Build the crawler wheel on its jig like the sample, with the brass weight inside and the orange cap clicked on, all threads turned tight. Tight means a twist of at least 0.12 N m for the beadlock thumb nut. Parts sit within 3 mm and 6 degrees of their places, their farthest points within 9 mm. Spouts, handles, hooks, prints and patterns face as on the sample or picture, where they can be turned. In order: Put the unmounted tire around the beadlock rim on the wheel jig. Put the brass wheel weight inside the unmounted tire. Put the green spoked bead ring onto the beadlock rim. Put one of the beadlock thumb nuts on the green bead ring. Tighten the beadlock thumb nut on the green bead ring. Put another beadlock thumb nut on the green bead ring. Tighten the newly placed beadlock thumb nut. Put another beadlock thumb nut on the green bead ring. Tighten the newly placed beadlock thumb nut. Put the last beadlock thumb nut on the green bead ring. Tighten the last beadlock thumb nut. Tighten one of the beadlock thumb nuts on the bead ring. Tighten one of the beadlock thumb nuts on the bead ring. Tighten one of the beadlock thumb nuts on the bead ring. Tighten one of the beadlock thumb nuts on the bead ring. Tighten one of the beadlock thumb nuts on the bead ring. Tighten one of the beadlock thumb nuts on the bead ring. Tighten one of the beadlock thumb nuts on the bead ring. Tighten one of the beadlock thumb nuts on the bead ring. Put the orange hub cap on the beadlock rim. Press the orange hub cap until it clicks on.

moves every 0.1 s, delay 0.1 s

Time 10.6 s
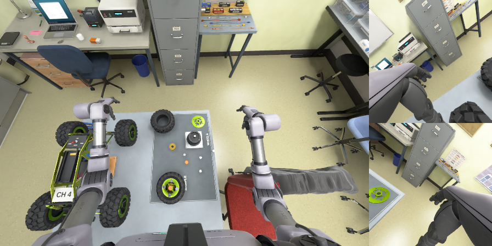C569 R588674326500600500496500600096t515488623i526605624m505606625r484606622l460602603e585646224 L390674341500600500504500400096t515512623i526395624m505394625r484394622l460398603e412637240

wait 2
Rr501490501l500498501
Rr504458494l505476507
Rr505437467l511447495
Rr504448447l512439467
Rr501476456l507460453
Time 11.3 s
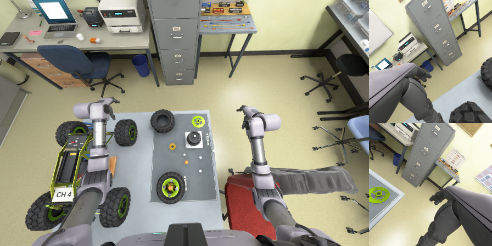C569 R588674326500600500496500600096t515488623i526605624m505606625r488551604l469562607e585646224 L390674341500600500504500400096t515512623i526395624m505394625r484394622l460398603e412637240

Rr500495478l502488465
Rr500499493l499501484
Rr500500495l500501494
R500497500l500500496 L500497500
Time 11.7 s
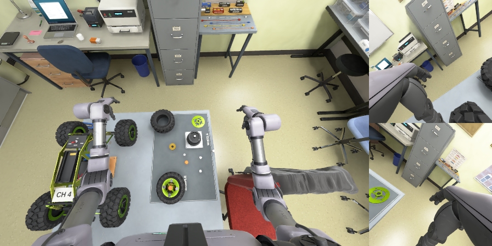C569 R588674326500600500496500600096t515488623i526605624m505606625r489539569l473538563e585646224 L390674341500600500504500400096t515512623i526395624m505394625r484394622l460398603e412637240

R500490500l500500498e500491500 L500490500e500491500
R500482500e500482500 L500482500e500482500
R500475501e500476500 L500475501e500476500
R500474500e501477501 L500474500e499477500
